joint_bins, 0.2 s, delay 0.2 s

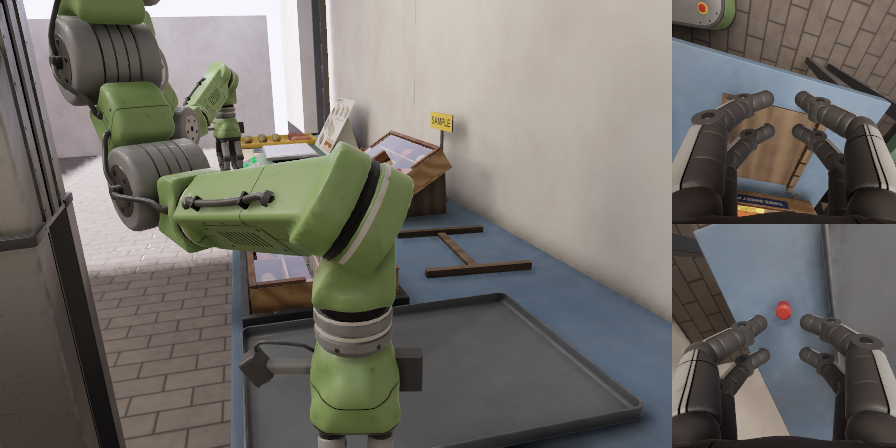R joints 65 -13 36 77 135 126 2, 239 -532 55, 0 0 -100, 36 93 0, 30, tips 19 -23 147, 18 23 147, -18 23 147, -18 -23 147. L joints 60 -5 36 84 114 156 -30, 276 539 142, 0 0 -100, -12 99 0, 19, tips 19 17 146, 18 -17 146, -18 -17 146, -18 16 147. Torso joints 799. Base. Camera 129 -829 398, 30 90 -31, 94 -33 -4

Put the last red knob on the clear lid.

128 131 120 125 135 115 136 23 128 133 128 128 123 128 128 122 128 128 133 128 128 128 127 128 129 127 128 38 128 128 128 128 128 128 128 128 128 128 128 128 128 128 128 128
